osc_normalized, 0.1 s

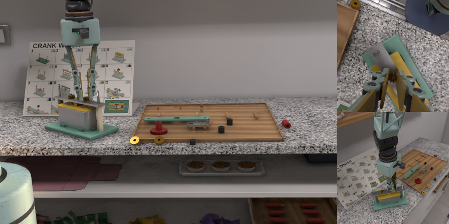R 277 -452 135, -1 0 -100, 41 91 0, 16. Base. Camera -1131 209 492, 79 -55 -27, -58 -81 -3

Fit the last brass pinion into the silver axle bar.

[0.000, 0.000, -0.004, 0.000, 0.000, 0.000, 1.00, 0.000, 0.000, 0.000]
